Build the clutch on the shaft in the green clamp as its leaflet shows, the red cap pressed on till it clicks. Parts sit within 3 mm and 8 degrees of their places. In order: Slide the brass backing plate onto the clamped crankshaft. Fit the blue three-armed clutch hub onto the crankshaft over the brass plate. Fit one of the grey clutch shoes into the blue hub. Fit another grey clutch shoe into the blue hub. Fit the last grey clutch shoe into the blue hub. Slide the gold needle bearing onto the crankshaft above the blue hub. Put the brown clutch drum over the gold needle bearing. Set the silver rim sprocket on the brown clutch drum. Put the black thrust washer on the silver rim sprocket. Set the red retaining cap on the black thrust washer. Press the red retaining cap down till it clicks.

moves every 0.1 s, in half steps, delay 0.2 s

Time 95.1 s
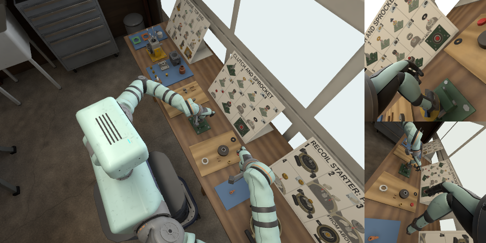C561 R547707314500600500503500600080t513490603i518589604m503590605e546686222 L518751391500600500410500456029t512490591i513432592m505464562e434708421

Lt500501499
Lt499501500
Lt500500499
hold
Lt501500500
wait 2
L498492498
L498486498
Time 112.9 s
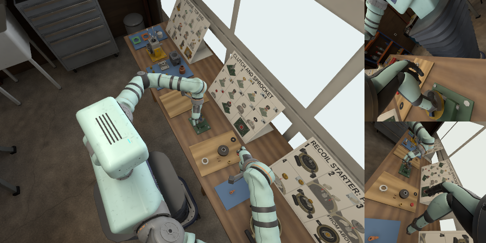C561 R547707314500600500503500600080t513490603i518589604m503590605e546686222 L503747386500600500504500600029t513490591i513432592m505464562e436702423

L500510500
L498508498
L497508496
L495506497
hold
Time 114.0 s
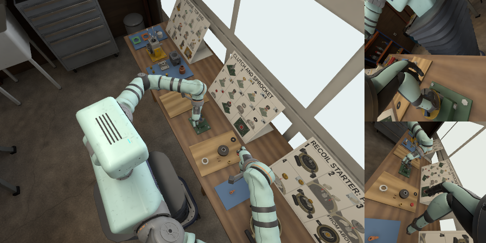C561 R547707314500600500503500600080t513490603i518589604m503590605e546686222 L503750387500600500504500600030t513490591i513432592m505464562e436704423

L498468500
L497450505500498500500
L496438511500496500500
L489452535500490500500
L484474562498482500500
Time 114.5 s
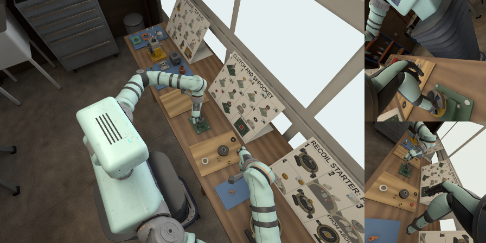C561 R547707314500600500503500600080t513490603i518589604m503590605e546686222 L502739389500600500502500600030t513490591i513432592m505464562e435697425

L478490584498476500500
L475496597500472500500
L474498603502470500500
L476498603502470502500
L475496599500470502500
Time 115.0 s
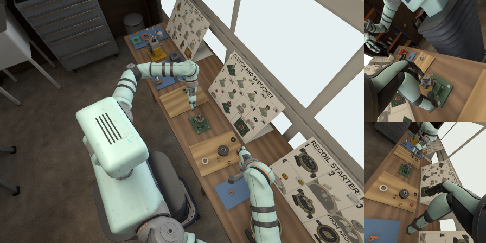C561 R547707315500600500503500600080t513490603i518589604m503590605e546686222 L497737411500600499479501598030t513490591i513432592m505464562e423691428

L475498599502472500500
L477504599502472500500
L477512597502472500500
L480532590502474500500
L481554577502478502500
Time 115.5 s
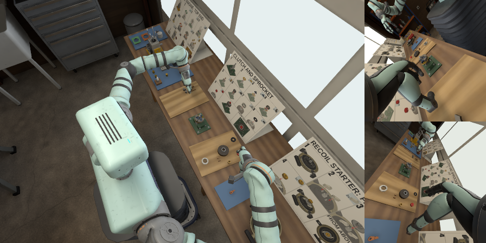C561 R547707314500600500503500600080t513490603i518589604m503590605e546686222 L491738439500600499454501589030t513490591i513432592m505464562e419689428

L488570551502484502500
L493574528502490500500
L498558511
L498536500
L499516496502500502500
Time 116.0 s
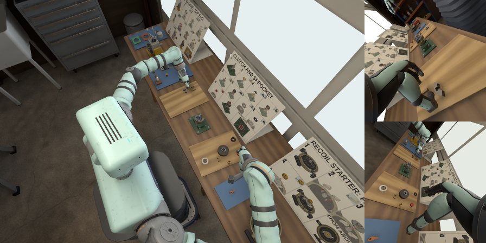C561 R547707315500600500503500600080t513490603i518589604m503590605e546686222 L488756453500600499442501582030t513490591i513432592m505464562e425698426

hold
hold
hold
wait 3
L499494496
hold
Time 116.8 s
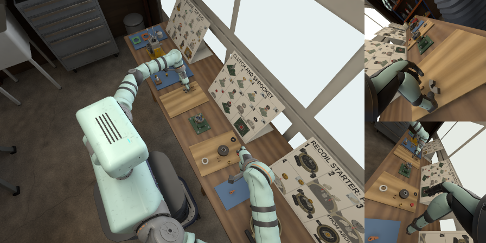C561 R547707315500600500503500600080t513490603i518589604m503590605e546686222 L488758453500600500442500582030t513490591i513432592m505464562e426699425

hold
hold
L499504496
L499512496
L500518498
L499522496
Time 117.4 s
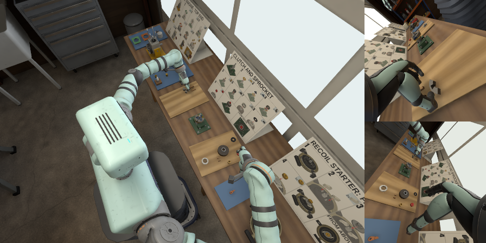C561 R547707315500600500503500600080t513490603i518589604m503590605e546686222 L489759452500600500442500582030t513490591i513432592m505464562e426700425

L499518496
L498512498
hold
hold
L499496496t500499500i500503500
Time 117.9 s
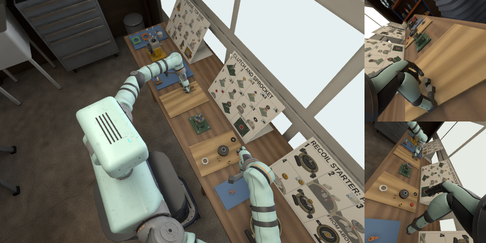C561 R547707315500600500503500600080t513490603i518589604m503590605e546686222 L488765452500600499442500582030t513490591i513432592m505464562e428702424

Lt500496500i500505500
Lt500495500i500505500
Lt501494500i501505500
Lt500500499i500501499
Lt500498499i500503499m500500499
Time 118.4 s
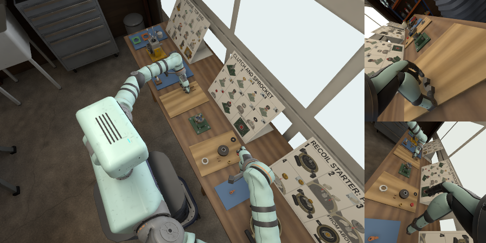C561 R547707314500600500503500600080t513490603i518589604m503590605e546686222 L489764452500600500442500582024t513487591i513436592m505464562e428702424

Lt500496499i501505498m500500497
L500494498t500494499i501505499
L500492498i501506498m500500497
L498482498t501493498i501507498m500500497
L497472496i501508498
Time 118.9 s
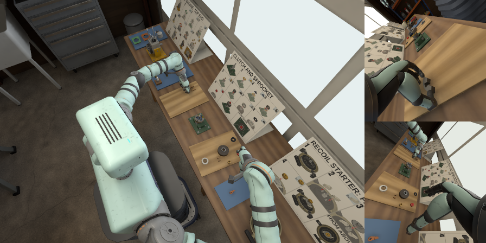C561 R547707315500600500503500600080t513490603i518589604m503590605e546686222 L489764452500600500442500582024t513487591i514436592m505464559e428702424

L499468496m500500497
L500468498
L499478496
Lt499493498i501509497m500500498
L498494498
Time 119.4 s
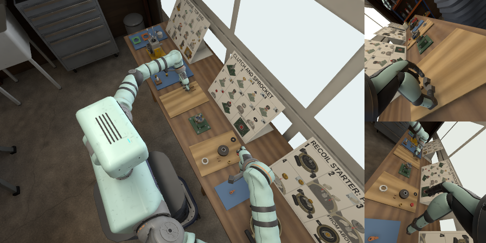C561 R547707315500600500503500600080t513490603i518589604m503590605e546686222 L489758452500600500442500582024t514486591i513435592m505463555e426699425

hold
L500494498m500499499
L499484496
L499468494
L503444487
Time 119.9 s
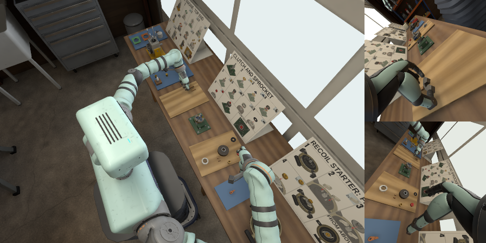C561 R547707315500600500503500600080t513490603i518589604m503590605e546686222 L489757452500600500442500582024t513486591i513435592m505463554e425698426

L509424474500496500500
L517422452500490498500e465458509
L524432430500486498500e465460507
L533454414500484500500e474474503
L537476403498484498500e484488501
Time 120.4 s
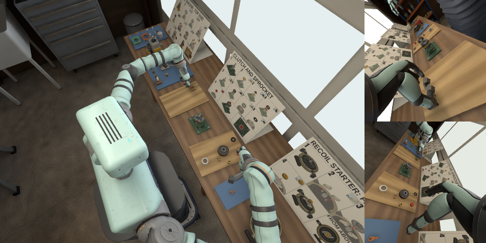C561 R547707315500600500503500600080t513490603i518589604m503590605e546686222 L492741445500600500438500579024t513486591i513435592m505462553e417689428

L541490400498482498500
L541496400498480498500
L540496398498480498500
L538496398498482498500
L538498405498482498500
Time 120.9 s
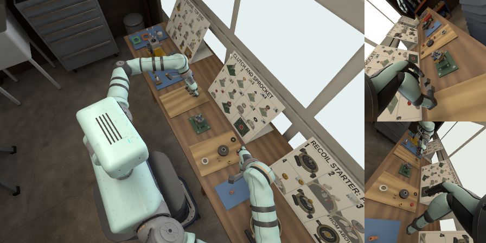C561 R547707315500600500503500600080t513490603i518589604m503590605e546686222 L502737419500600500426500567024t513486591i513435592m505462553e415687428

L535502413500484498500
L526524436500488498500
L514542460
L507542482498498498500
L501532494
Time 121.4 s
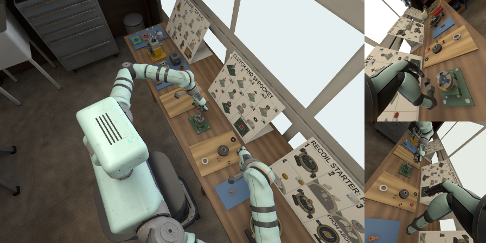C561 R547707314500600500503500600080t513490603i518589604m503590605e546686222 L511741398500600500417500556024t513486591i513435592m505462553e422692427

L498514498
hold
hold
hold
L498500498500498500500
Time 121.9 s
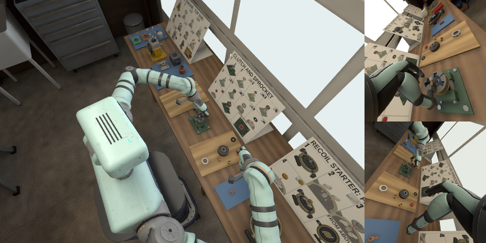C561 R547707314500600500503500600080t513490603i518589604m503590605e546686222 L511747396501600499417501556024t513486591i513435592m505462553e422695427

L498502498500496500500
L498504498500496500500
L498506498
L500504498500498500500
L500502498t499495499i501507498
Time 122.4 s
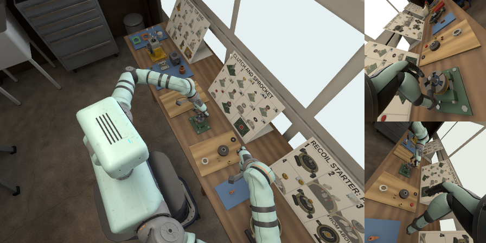C561 R547707314500600500503500600080t513490603i518589604m503590605e546686222 L511748397501600499416501554024t513486591i513435592m505462553e422696426

Lt500498500i501502500
Lt500501500i500499500
Lt500501500i500498500
Lt499502500i499497500
Lt499503500i499496500m500501504
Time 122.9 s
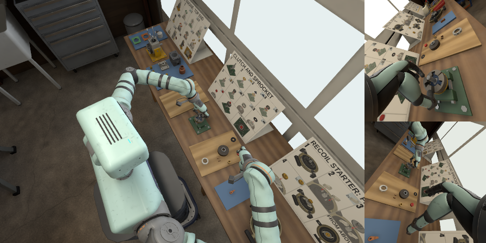C561 R547707314500600500503500600080t513490603i518589604m503590605e546686222 L511749397501600499415501553025t513487591i513435592m505462553e422696426

Lm500501506
Lt500502500m500501506
Li500500499m500500505
L499490496
L503482495t501500500m500500502
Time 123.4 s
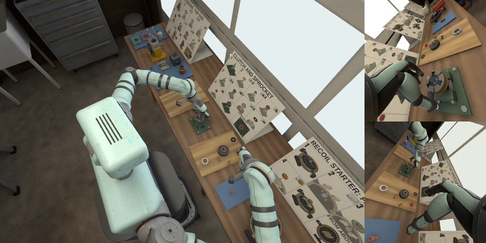C561 R547707314500600500503500600080t513490603i518589604m503590605e546686222 L511749397501600499415501553030t512490591i513431592m505464560e422696426

L517486492502500500500
L529494490502500502500m500500501
L529496490
L523496493
L511498496
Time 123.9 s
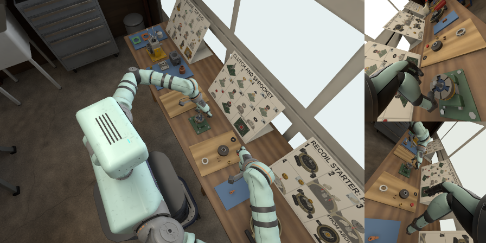C561 R547707314500600500503500600080t513490603i518589604m503590605e546686222 L516747395500600500415500553029t513490591i513432591m505464562e427697426

hold
L498496498
hold
hold
hold
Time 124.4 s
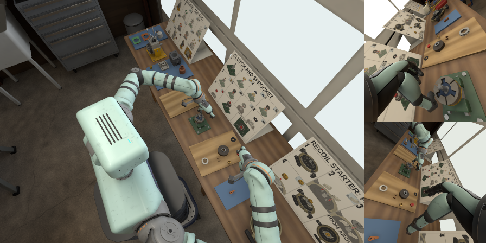C561 R547707314500600500503500600080t513490603i518589604m503590605e546686222 L518747394500600500415500553029t513490591i513432591m505464562e429697426

hold
L498498500
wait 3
L498506498
L498512498
L498514498
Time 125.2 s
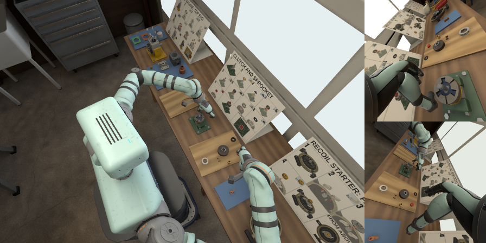C561 R547707314500600500503500600080t513490603i518589604m503590605e546686222 L518748395500600500415500553029t513490591i513432591m505464562e429698426

L500512498
L500506498
hold
Lt499500500
hold
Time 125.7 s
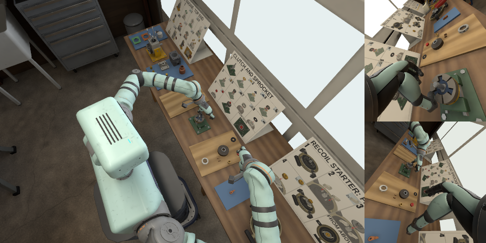C561 R547707314500600500503500600080t513490603i518589604m503590605e546686222 L518751395500600500415500553029t513490591i513432591m505464562e429699425

hold
hold
hold
L498492498
L498486498
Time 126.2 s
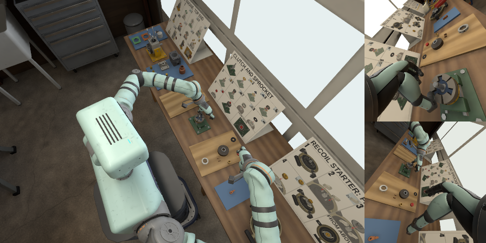C561 R547707314500600500503500600080t513490603i518589604m503590605e546686222 L518751395500600500415500553029t512490591i513432591m505464562e429699425

L498476498
L498466498t501500500
L498448498
L500436498
L500444498
